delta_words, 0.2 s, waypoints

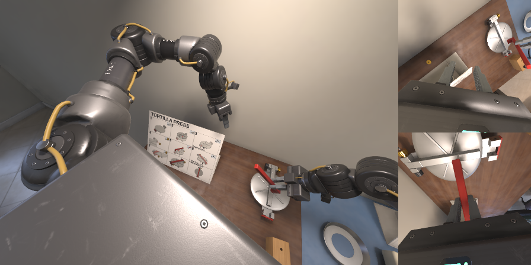R 313 567 176, -40 89 23, -35 8 -93, 18. L 110 432 403, 31 95 -7, 29 -16 -94, 44. Base. Camera 749, 0 78 62, 100 0 0

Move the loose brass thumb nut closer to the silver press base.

R right 5 down 15 near 10 tipnear 23 cw 28 close 17 L left 50 down 40 away 70 tipaway 9 cw 19 tipleft 8 B500500500
